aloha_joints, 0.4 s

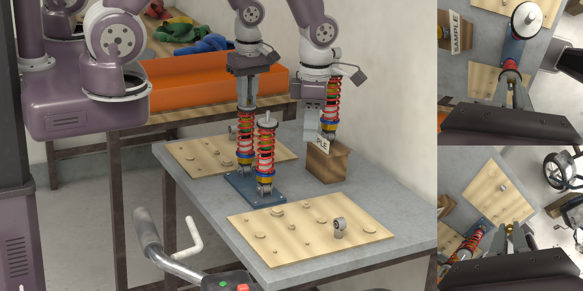R joints 10 32 20 99 0 29 -159, 447 -257 256, 0 0 -100, -52 -85 0, 16. L joints -19 33 34 82 -1 30 113, 454 52 216, 0 0 -100, -100 -6 0, 16. Torso joints 798. Base. Camera -260 -1369 840, 37 82 -43, 91 -40 1
[-0.338, 0.581, 0.588, 1.439, -0.009, 0.530, 1.978, 0.17, 0.174, 0.554, 0.346, 1.735, 0.002, 0.505, -2.770, 0.17, 0.798, 0.000, 0.000, 0.000]

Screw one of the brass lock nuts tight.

[-0.338, 0.578, 0.589, 1.445, -0.005, 0.524, 1.063, 0.00, 0.175, 0.553, 0.346, 1.737, 0.003, 0.504, -2.771, 0.00, 0.798, 0.000, 0.000, 0.000]
